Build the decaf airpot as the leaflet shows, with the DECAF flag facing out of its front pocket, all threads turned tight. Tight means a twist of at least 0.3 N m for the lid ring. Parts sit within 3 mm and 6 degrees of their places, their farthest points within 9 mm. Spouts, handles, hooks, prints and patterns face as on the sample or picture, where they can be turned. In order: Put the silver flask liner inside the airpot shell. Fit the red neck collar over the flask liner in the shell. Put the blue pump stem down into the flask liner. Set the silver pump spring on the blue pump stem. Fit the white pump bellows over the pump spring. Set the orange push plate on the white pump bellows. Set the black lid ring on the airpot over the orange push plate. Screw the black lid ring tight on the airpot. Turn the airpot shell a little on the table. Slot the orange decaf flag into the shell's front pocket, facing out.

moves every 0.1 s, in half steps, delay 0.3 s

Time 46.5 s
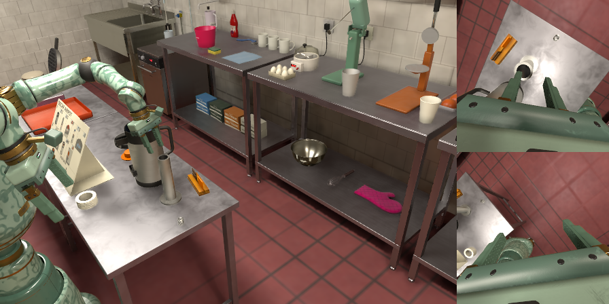C532 R404624410532594506519500402110e332606370 L422677542524597491443506418042e359615599

L534576432489482491500
L531582441491486493500
L527588451495492494500
L523586464
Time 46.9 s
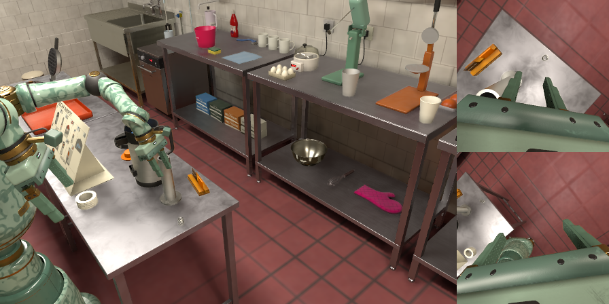C532 R404624410532594506519500402110e332606370 L430692525532594487457502410042e367625587

L518572478
L511552489
L504528498
hold
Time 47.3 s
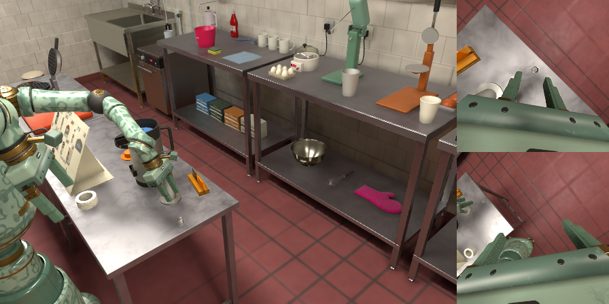C532 R404624410532594506519500402110e332606370 L436710514536592486464500407042e370638573

L500500502
hold
L500502500
L500516496
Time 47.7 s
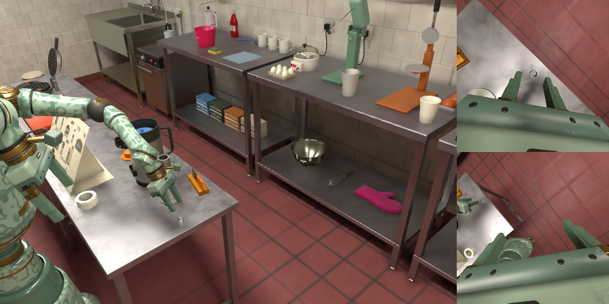C532 R404624410532594506519500402110e332606370 L438717512536592486464500407042e370643569

L499530492
L499540492
L501542492
L504540496
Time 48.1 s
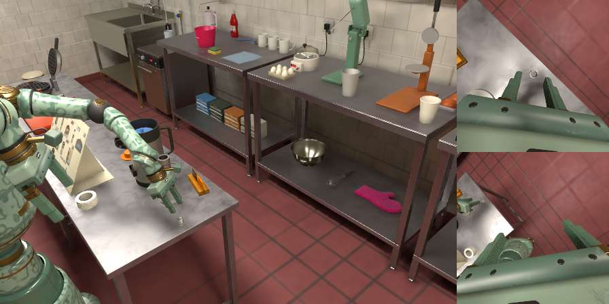C532 R404624410532594506519500402110e332606370 L438720512536592486464500407042e370644569

L506536495
L504534498
L504528500
L502516500
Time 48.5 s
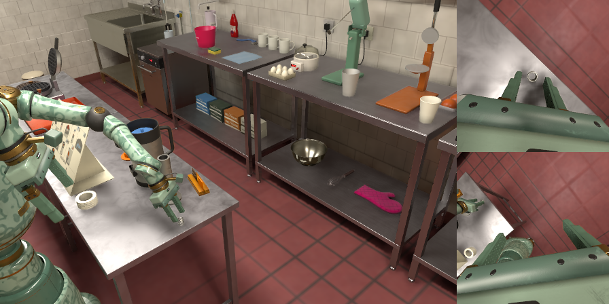C532 R404624410532594506519500402110e332606370 L438729510536592486464500407042e369649564

hold
hold
L500498500500500500474
hold
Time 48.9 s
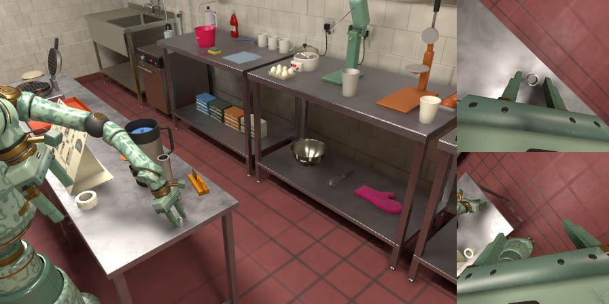C532 R404624410532594506519500402110e332606370 L439734510536592486464500407042e368653559

L498500500
hold
hold
hold
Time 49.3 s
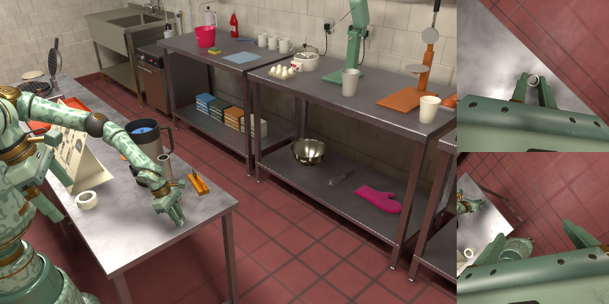C532 R404624410532594506519500402110e332606370 L439734510536592486464500407021e368653559

hold
L500476502
L498450502
L495422509
L490408517
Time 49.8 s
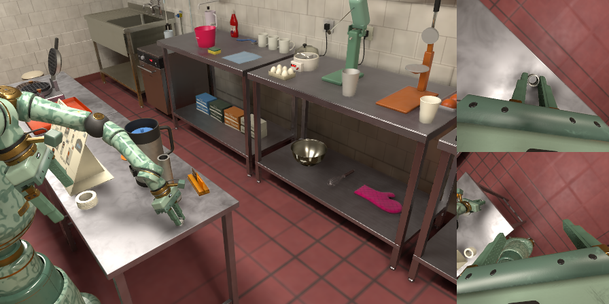C532 R404624410532594507519500402110e332606370 L439734510536592486464500407021e368653559

L483404528500496500500
L475406537500490502500
L468410547498482504500
L463414554498474504500
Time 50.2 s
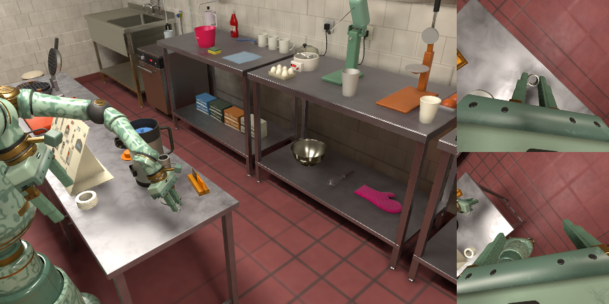C532 R404624410532594507519500402110e332606370 L438716513537592486464500407021e370644568

L459418556500468504500
L459422558500466504500
L458426562500464504500
L458428564500462504500e472446547
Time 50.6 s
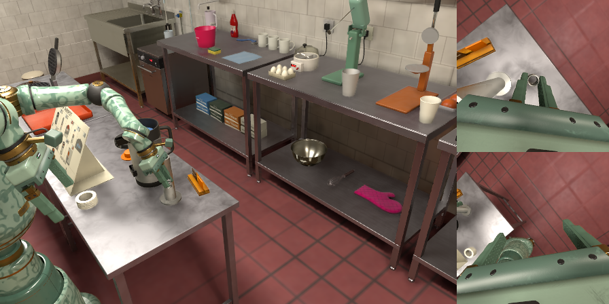C532 R404624410532594507519500402110e332606370 L431697523537592491479499402021e368631583

L458430566500462502500
L458432568500464502500
L459436572500464500500
L459438576502464500500
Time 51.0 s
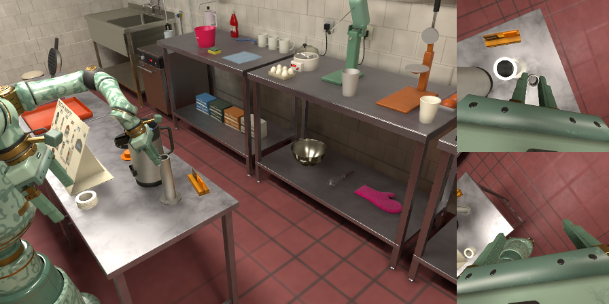C532 R404624410532594507519500402110e332606370 L422681537536593502506499400021e363620594

L457442580502464498500
L456444583502466498500
L456452587502470498500
L459460592500474498500
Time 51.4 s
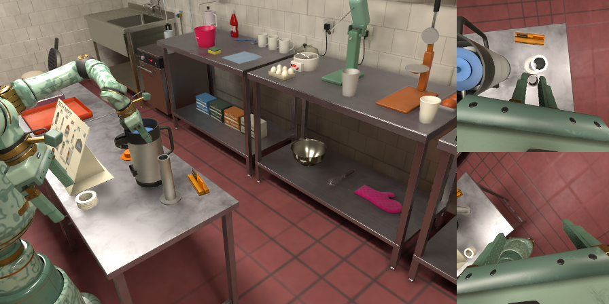C532 R404624410532594507519500402110e332606370 L413668553535593512532500405021e354612605

L463476596500484500500
L465492594
L471516579
L481536558
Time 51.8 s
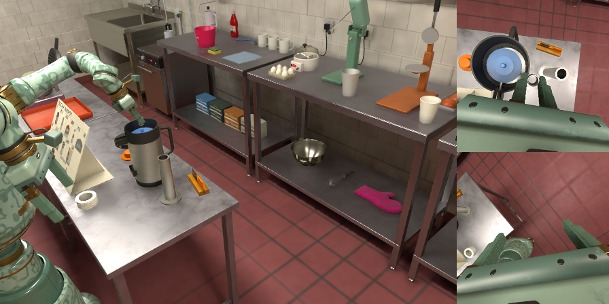C532 R404624410532594507519500402110e332606370 L404658572534592519551499414021e341609616

L491546531
L497544512
L500526502
hold
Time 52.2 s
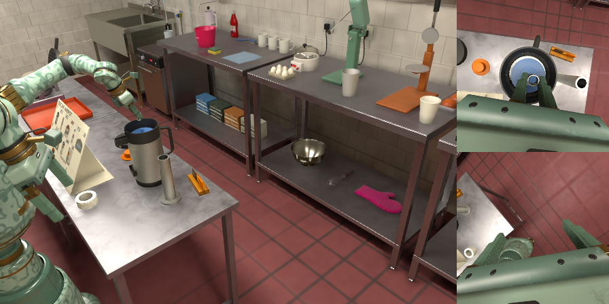C532 R404624410532594507519500402110e332606370 L399663587533592520552500414021e328614625

L498498500
hold
hold
L500502498
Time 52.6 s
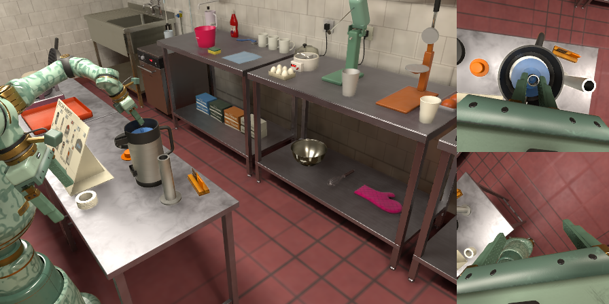C532 R404624410532594506519500402110e332606370 L399668588533592520552500414021e327616626

L498504496
L498506496
L498510500
L500510500
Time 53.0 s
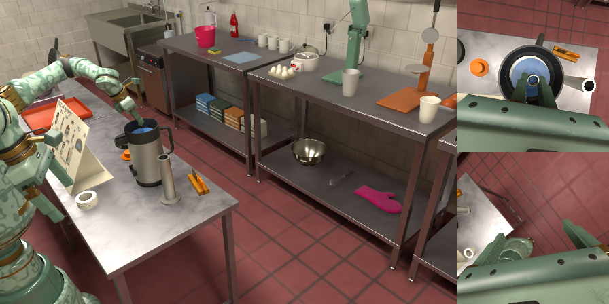C532 R404624410532594506519500402110e332606370 L399668588533592520552500414021e327616626

L500510500
L498510500
L498510500
L500510500
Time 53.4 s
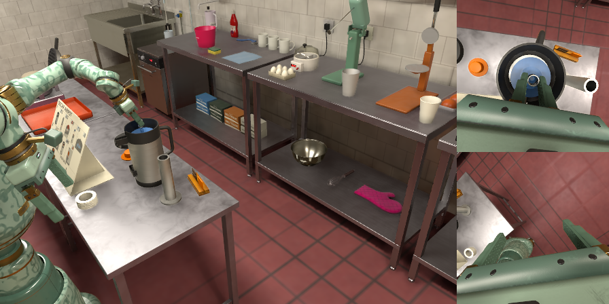C532 R404624410532594506519500402110e332606370 L399670588533592520552500414021e327617626

L500512500
L498512500
L498510500
L500510500
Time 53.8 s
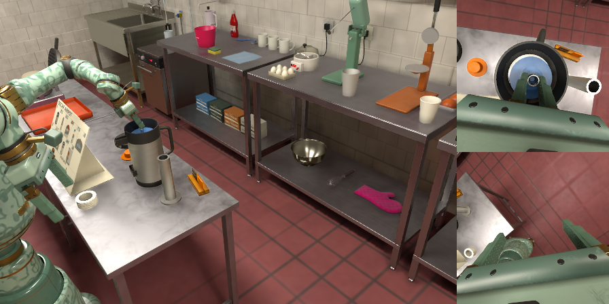C532 R404624410532594506519500402110e332606370 L399673588533592520552500414021e327618626

L500510500
L500510500
L498510500
L498498500
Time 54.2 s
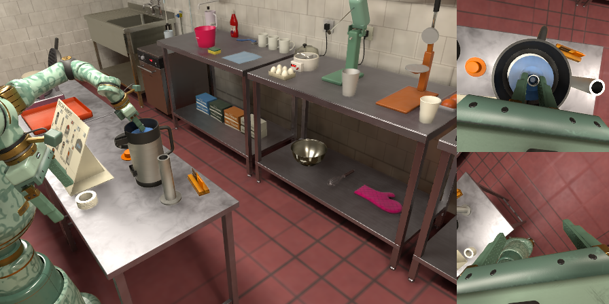C532 R404624410532594506519500402110e332606370 L399675588533592520552500414021e327619626

hold
hold
L500500500
hold
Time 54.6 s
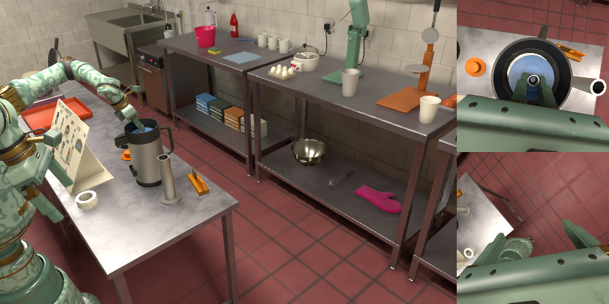C532 R404624410532594506519500402110e332606370 L399676588533592520552500414021e327619626

hold
L500498500500500500521
hold
hold
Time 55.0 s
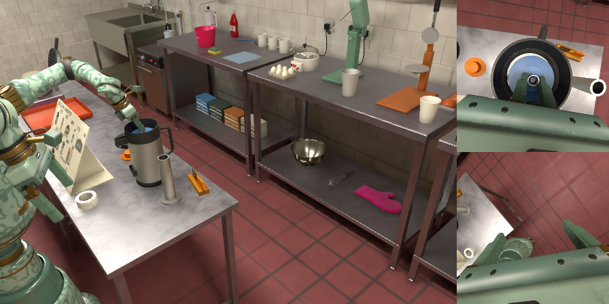C532 R404624410532594506519500402110e332606370 L399676588533592520552500414021e327619626

hold
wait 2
R491516515 L498478500
R481536534500500500494 L498454498500502500500
R473554551500494500500 L504438498500516502500
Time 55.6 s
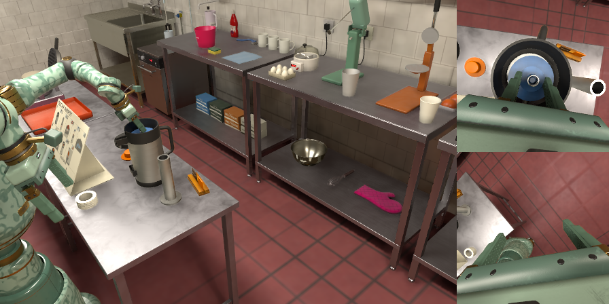C532 R404624410532594506519500402110e332606370 L399676588533592520552500414042e327619626

R468568563498486502500 L512432499501530506518
R464574570498480502500 L522436500501546508500
R464574570498478504500 L534442499499558508500
R464576570498476504500 L540448502499562506500
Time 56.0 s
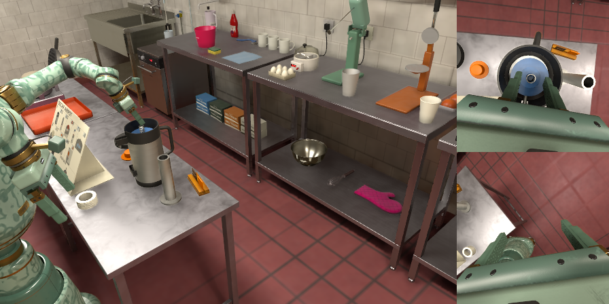C532 R400634418532594507522500403104e332610369 L400665587534593517544500410042e327617626

R465576572498474502500 L543452506498560504500
R464576570500472502500 L539460506500550502500
R464576570500472502500 L531468505500536500500
R464576570500472502500 L516482502500520498500
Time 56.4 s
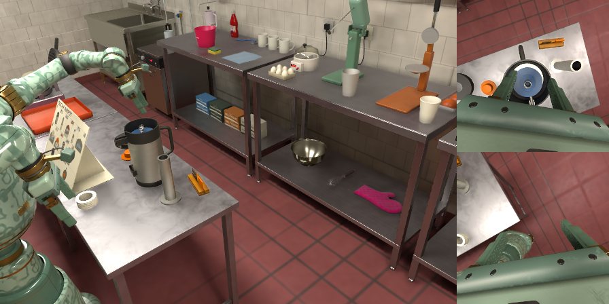C532 R392651434528595510539499408104e335617370 L408653588533594501503500400060e328613625

R462574570500472502500
R462576570500472502500
R464576570500472502500
R464576570500472500500 L500500500
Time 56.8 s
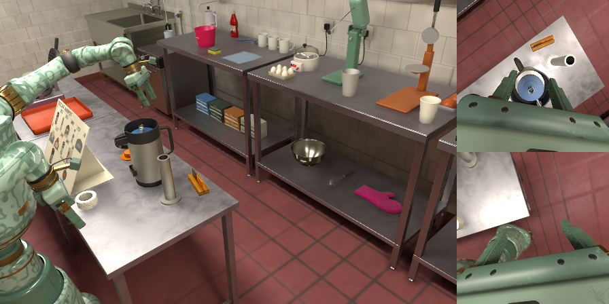C532 R384668449524596516558499418104e340625374 L413648588532594493480500402060e332611622

R464576568502472500500
R462576568502472500500
R462576568502472500500
R464576570502474500500
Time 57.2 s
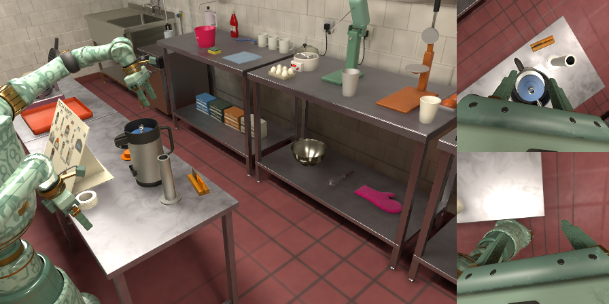C532 R376685465519596520574499432104e347634382 L413648588532594493480500402060e331611623

R464576568502476498500
R464574566502478498500
R466570562502480500500
R473554549502486500500
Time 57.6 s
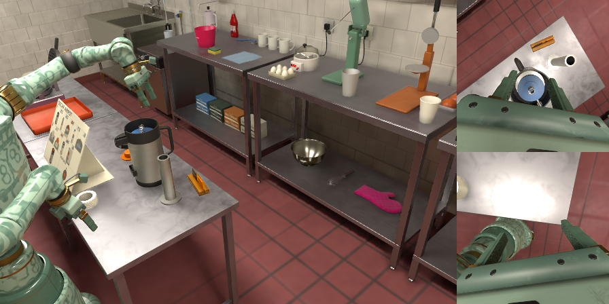C532 R368702480515596525586500449104e353645392 L413648588532594494480500402060e331611623

R481538534502492498500
R492520517
hold
hold
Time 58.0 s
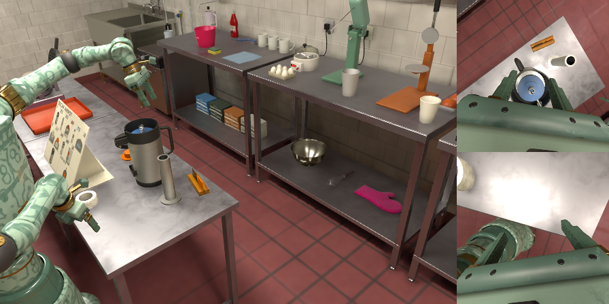C532 R361715493512595527592500461104e355655404 L413648588532594494480500402060e331611623

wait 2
B499502503
B496508510
B492516520
R496498504 B488523530
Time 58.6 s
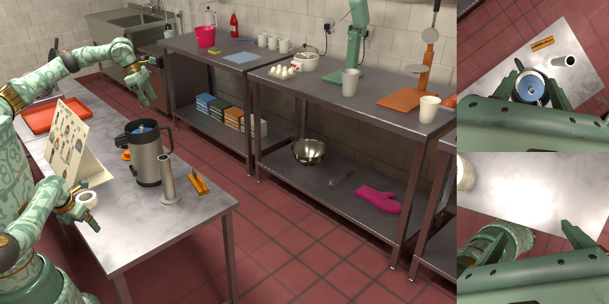C532 R361717494512595528592500462104e355657406 L413648588532594494480500402060e331611623

B485529538
B483533543
B482535545
B482534544
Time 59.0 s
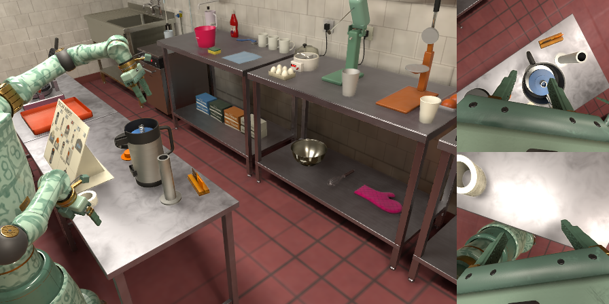C532 R358717505510595529594500467104e357657417 L405648602533594496486500401060e321611632

B484531541
B486527536
B489521528
B493514517
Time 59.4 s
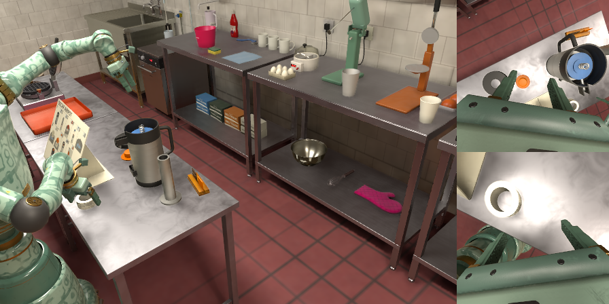C532 R348717531507595530598500480104e359657443 L382648634533594500499500400060e295611651

B497506507
hold
hold
hold
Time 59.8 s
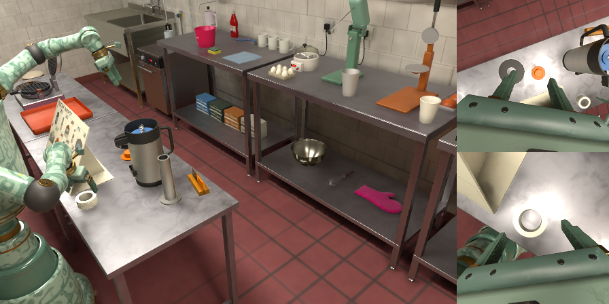C532 R340717546504595530599499488104e359657460 L365648652533594502508500400060e277611662

hold
R495520509
R495540515
R495548515
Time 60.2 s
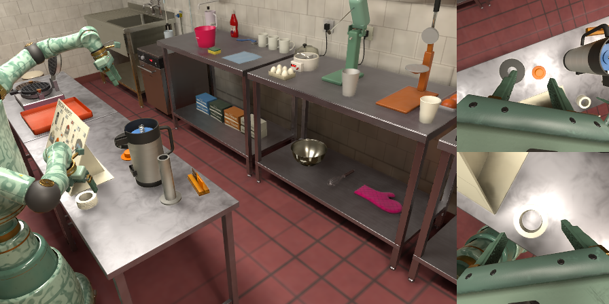C532 R340717546504595530599500488104e358657460 L365648652533594503508500400060e276611662

R499548512
R499544508
R500538504
R500522502
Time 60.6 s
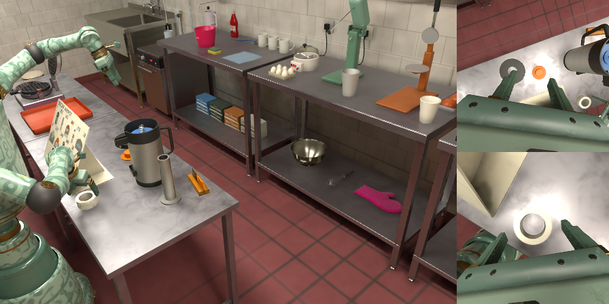C532 R339724549504595530599500489104e357661463 L365648652533594503508500400060e276611662

hold
hold
R498500500500500500470
hold
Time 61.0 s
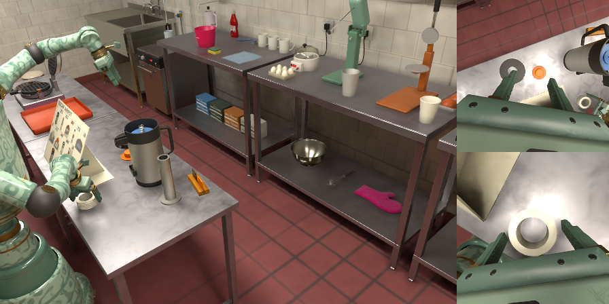C532 R339732550504595530599500489104e354666464 L365648652533594503508500400060e276611662

hold
R500498500
hold
hold
hold
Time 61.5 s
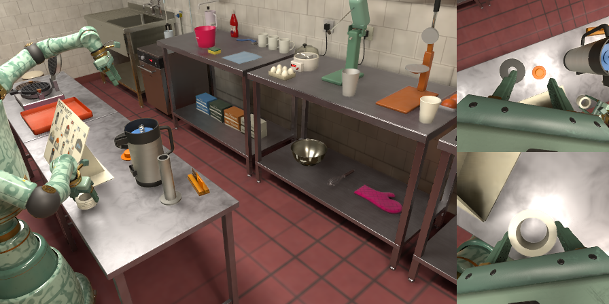C532 R339732550504595530599500489079e354666464 L365648652533594503508500400060e276611662

R500476500
R502450500500502500500
R506426501498506500500
R514410503498508500500
R523404506500510500500
R531402507500512502500
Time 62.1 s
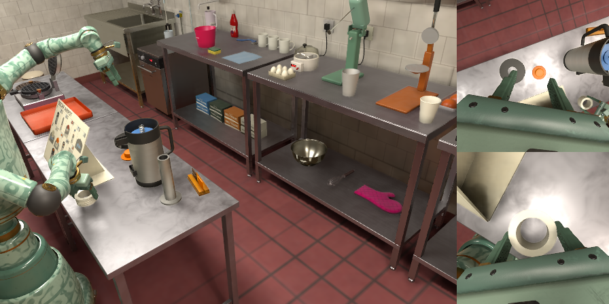C532 R340727550504595530599500488079e356663464 L365648652533594503508500400060e276611662

R537404509500514502500
R541406512500514500500
R546410516498512500500
R548412520498512500500
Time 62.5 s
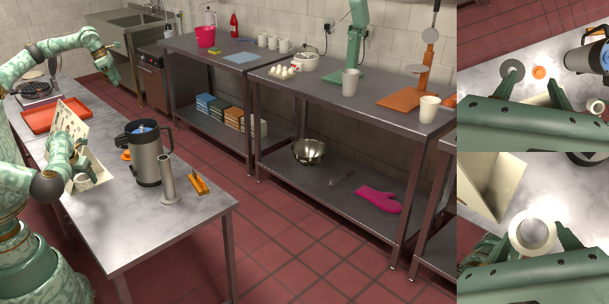C532 R345706551506595530598500480079e361652465 L365648652533594503508500400060e276611662

R550414523500514500500
R553416525502514500500
R555418531502514500500
R558422535500514498500
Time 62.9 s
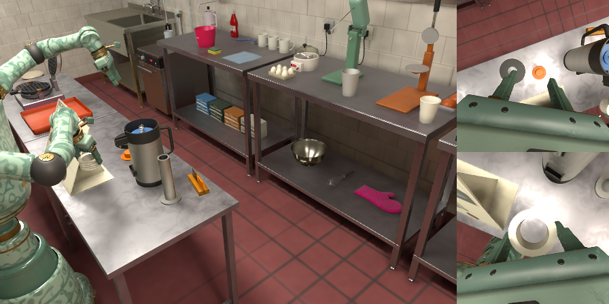C532 R354687555509596528596500470079e365639468 L365648652533594503508500400060e276611662

R558428541500514498500
R561432548502514500500
R561442554502514500500
R564452558502514498500
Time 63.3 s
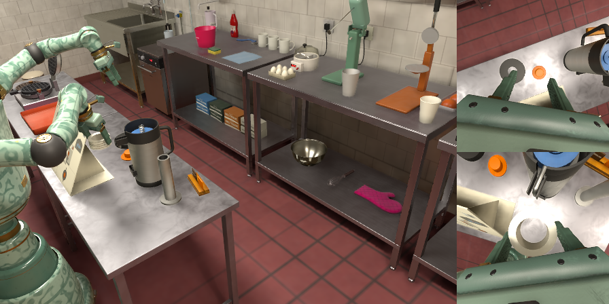C532 R367669561512596527592500460079e366627475 L365648652533594503508500400060e276611662

R570466562502514498500
R574484563502512498500
R572510557502512496500
R565532548502510496500
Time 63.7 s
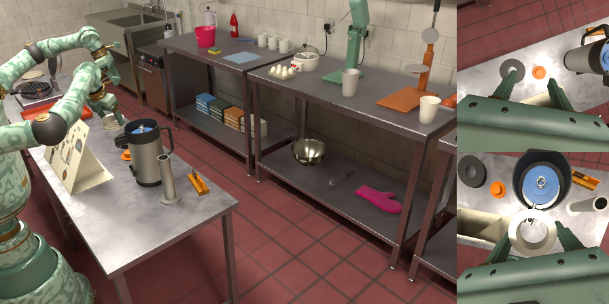C532 R380656573514596526587501451079e364618488 L365648652533594503508500400060e276611662

R545554530500508498500
R525566514500508498500
R511562505
R504550500
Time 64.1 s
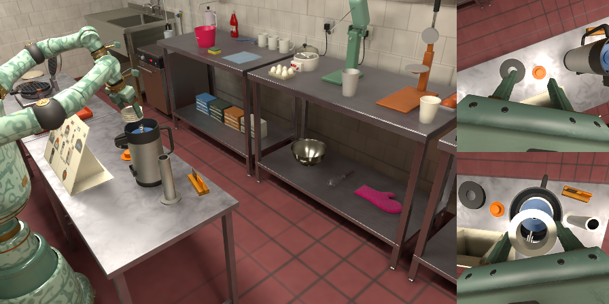C532 R396657586516596525582501443079e356616507 L365648652533594503508500400060e276611662

R500528500
hold
hold
hold
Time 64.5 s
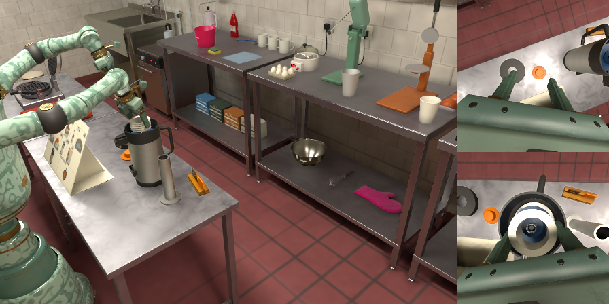C532 R399669588518595524580500441079e354623511 L365648652533594503508500400060e276611662

hold
hold
R500498498
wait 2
R498498498
hold
